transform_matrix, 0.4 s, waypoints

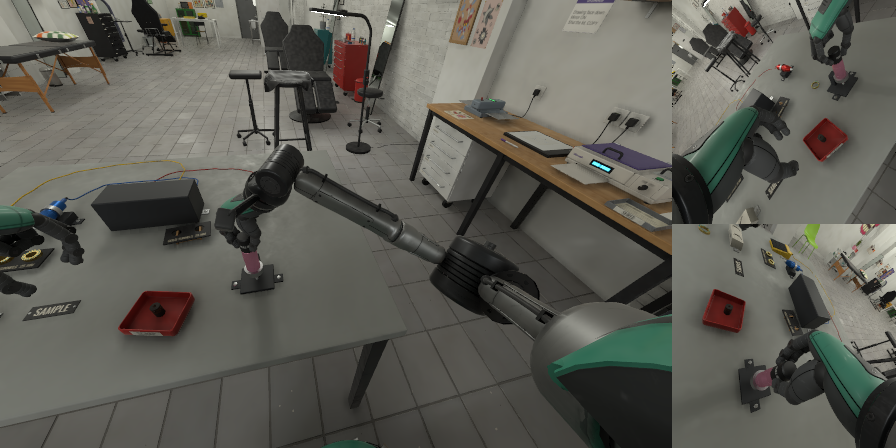R 525 19 923, 2 -1 -100, 70 71 1, 21, tips 16 28 123, 24 63 125, 5 65 124, -10 43 56, -22 42 51. L 475 281 994, -1 0 -100, -84 54 1, 42, tips 15 -18 125, 24 -75 126, 7 -76 125, -10 -40 66, -21 -40 59. Base. Head -20 34. Camera 139 -29 1293, 70 -28 -66, -33 -94 4
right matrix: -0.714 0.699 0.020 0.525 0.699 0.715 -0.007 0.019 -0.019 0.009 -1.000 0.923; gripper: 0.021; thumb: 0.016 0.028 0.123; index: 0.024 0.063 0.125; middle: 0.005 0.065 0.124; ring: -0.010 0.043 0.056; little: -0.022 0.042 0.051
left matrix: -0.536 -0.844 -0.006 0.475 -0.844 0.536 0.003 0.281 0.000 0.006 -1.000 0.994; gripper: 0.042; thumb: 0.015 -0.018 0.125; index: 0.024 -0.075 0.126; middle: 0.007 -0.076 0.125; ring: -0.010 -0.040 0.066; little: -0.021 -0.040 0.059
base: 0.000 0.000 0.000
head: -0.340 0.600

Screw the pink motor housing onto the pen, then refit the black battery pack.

right matrix: -0.716 0.698 0.008 0.526 0.698 0.716 -0.009 0.018 -0.012 -0.001 -1.000 0.907; gripper: 0.006; thumb: 0.017 0.054 0.114; index: 0.022 0.051 0.121; middle: 0.006 0.053 0.120
left matrix: -0.536 -0.844 -0.008 0.477 -0.844 0.536 0.003 0.281 0.001 0.008 -1.000 0.994
